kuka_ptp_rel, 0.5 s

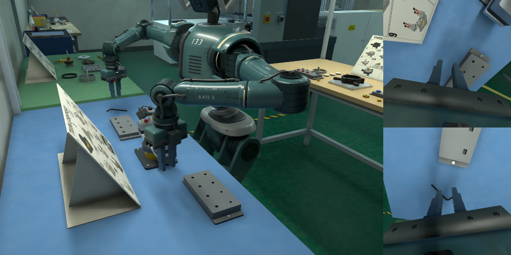R joints 115 78 -122 125 90 -81 -69, 350 -330 107, 0 0 -100, 91 42 0, 23. L joints 87 82 -91 120 88 -87 -35, 360 362 111, 0 0 -100, -96 -28 0, 23. Torso joints 424. Base. Camera 610 1045 556, -39 -82 -42, -90 43 1

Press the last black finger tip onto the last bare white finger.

R: PTP_REL {A1 -1.80, A2 -4.28, A3 0.70, A4 5.65, A5 -12.08, A6 4.80, A7 -3.43}
R: GRIP(43.7)
L: PTP_REL {A1 0.05, A2 -0.03, A3 0.03, A4 0.14, A5 -0.01, A6 -0.09, A7 0.17}
